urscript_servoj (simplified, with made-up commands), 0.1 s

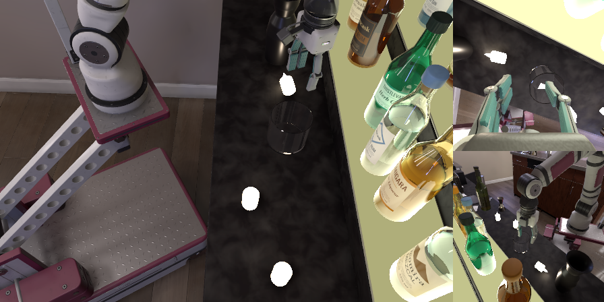R joints 32 20 -9 100 4 60 -34, 640 -308 176, 0 0 -100, -13 -99 0, 63. Torso joints 433. Camera 177 -759 777, 27 48 -83, 88 -48 1
servoj([0.5553, 0.3529, -0.1553, 1.7404, 0.0631, 1.0533, -0.6016])
rq_move(120)
set_torso([0.433])

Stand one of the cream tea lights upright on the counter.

servoj([0.5107, 0.3523, -0.1831, 1.7499, 0.0736, 1.0468, -0.4223])
rq_move(119)
